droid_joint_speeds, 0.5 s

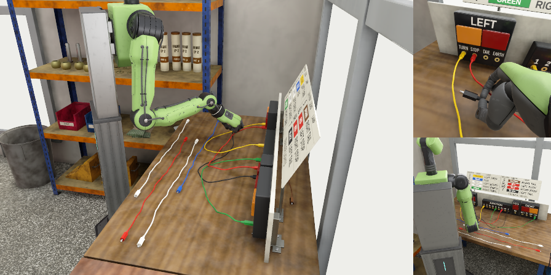R joints -14 8 116 -60 52, 441 -184 41, 25 37 -90, 79 -61 -3, 0, tips 17 39 106, 20 54 108, 6 45 63, -11 44 56. Torso joints 773. Base. Camera -190 -1471 697, 32 84 -44, 93 -36 0

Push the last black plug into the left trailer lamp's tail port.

[0.20, -0.01, 0.06, -0.53, 0.93, 1.00, 0.000, 0.000, 0.000, 0.000, 0.000, 0.000, 0.000, 0.000, 0.000, 0.000, 0.000, 0.000, 0.000, 0.000, 0.000, 0.000]
